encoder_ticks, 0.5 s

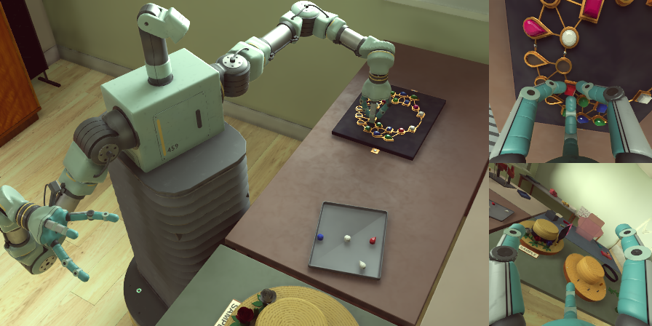R joints -6 38 74 143 -106 95 -126, 314 -383 293, 90 43 -7, 43 -90 5, 142, tips 0 -82 147, 71 41 147, -71 41 147. L joints 81 108 -92 97 -117 95 24, 223 653 35, 0 0 -100, 46 89 0, 19, tips 0 19 146, 14 -8 146, -16 -8 146. Torso joints 246. Base. Camera 1154 -557 1222, -60 43 -68, 62 78 -6
1983,2484,2894,3673,847,3130,611,142,0,-82,147,71,41,147,-71,41,147,2969,3271,1004,3157,712,3131,2322,19,0,19,146,14,-8,146,-16,-8,146,246,0,0,2048

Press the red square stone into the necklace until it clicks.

1983,2484,2894,3673,847,3130,610,142,0,-82,147,71,41,147,-71,41,147,2962,3275,1028,3159,707,3153,2311,24,0,20,146,16,-9,146,-17,-10,146,246,0,0,2048
